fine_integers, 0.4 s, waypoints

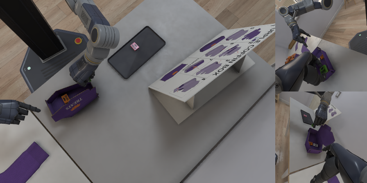R 414 -143 103, 5 8 -100, 51 85 9, 71, tips 15 -12 123, 15 105 124, 6 43 74, -10 40 66, -22 39 59. L 424 111 89, 15 -1 -99, 16 99 1, 11, tips 15 -29 124, 15 -67 125, 7 -44 67, -10 -41 60, -21 -41 54. Base. Camera 758 126 916, -22 14 -97, 54 84 0
41389,-14256,10253,8298,30024,1359,7139,1537,-1204,12300,1505,10547,12375,628,4323,7439,-989,4048,6582,-2172,3874,5942,42414,11069,8886,2352,29852,20,1085,1505,-2916,12397,1522,-6653,12518,660,-4350,6674,-959,-4126,5980,-2101,-4062,5432,0,0,0

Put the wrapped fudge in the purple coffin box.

41396,-14247,10245,8298,30026,1365,7148,1528,-1222,12293,1572,10557,12409,629,4325,7450,-996,3979,6524,-2151,3873,5945,43073,4260,6200,1646,29660,-72,0,1608,-3670,12248,1628,-5803,12332,660,-4488,6426,-996,-4264,5723,-2106,-4161,5220,-18,-51,-5
